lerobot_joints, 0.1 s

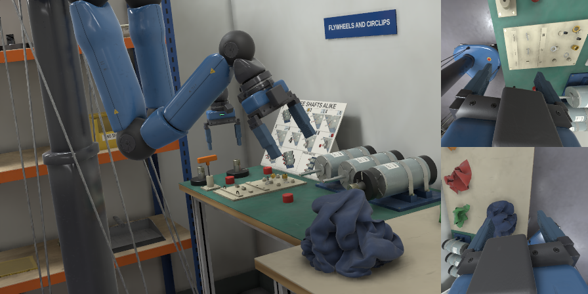R joints 12 6 125 0 -105 33, 506 -306 329, 43 -9 -90, -65 -72 -24, 94. L joints 67 -3 112 1 -109 43, 212 518 186, 1 0 -100, 94 33 1, 94. Torso joints 823. Camera 595 -1547 562, -19 97 -18, 98 17 -11
{"right_j1.pos": 12.0, "right_j2.pos": 5.8, "right_j3.pos": 125.2, "right_j4.pos": 0.0, "right_j5.pos": -104.9, "right_j6.pos": 32.8, "right_grip.pos": 100, "left_j1.pos": 66.9, "left_j2.pos": -3.1, "left_j3.pos": 111.7, "left_j4.pos": 0.8, "left_j5.pos": -108.6, "left_j6.pos": 42.9, "left_grip.pos": 100, "t1.pos": 822.8}

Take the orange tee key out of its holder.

{"right_j1.pos": 11.9, "right_j2.pos": 5.8, "right_j3.pos": 125.2, "right_j4.pos": -0.1, "right_j5.pos": -104.9, "right_j6.pos": 32.8, "right_grip.pos": 100, "left_j1.pos": 75.7, "left_j2.pos": 1.3, "left_j3.pos": 106.5, "left_j4.pos": 0.1, "left_j5.pos": -107.5, "left_j6.pos": 41.9, "left_grip.pos": 100, "t1.pos": 822.8}
